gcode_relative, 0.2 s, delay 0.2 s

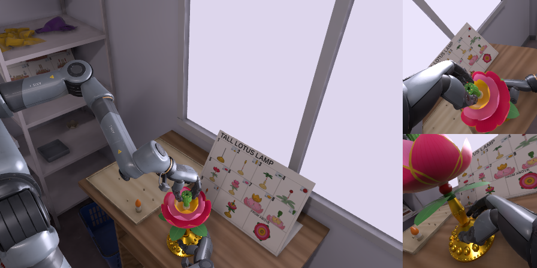R 514 -220 43, -3 91 -41, 97 12 19, 48, tips 22 17 124, 26 77 124, 6 85 125, -13 41 61. L 515 -202 243, 1 1 -100, -98 22 0, 27, tips 17 -26 123, 26 -69 125, 6 -69 125, -13 -40 60. Base. Camera 66 -761 1034, 53 60 -60, 77 -64 5

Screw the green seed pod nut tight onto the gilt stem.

T1 G91 G1 X0.0 Y0.0 Z0.0 A0.0 B0.0 C0.0 S33.0
T2 G91 G1 X0.5 Y0.9 Z-0.9 A0.2 B0.0 C-20.1 S12.1
